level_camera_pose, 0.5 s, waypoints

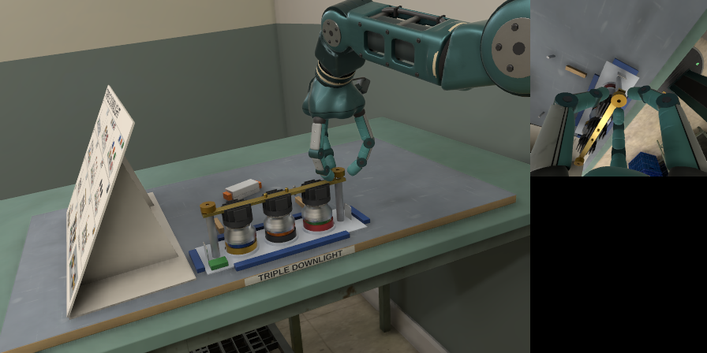R 91 279 734, 0 100 0, 31 0 -95, 33, tips 0 -25 152, 21 12 152, -21 12 152. Base. Camera 1219, -4 36 93, 99 11 0
R523570434500600500531500405033t500500500i500500500m500500500 B500500500

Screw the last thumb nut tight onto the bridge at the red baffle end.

R523570433500600500533500406033t500501500
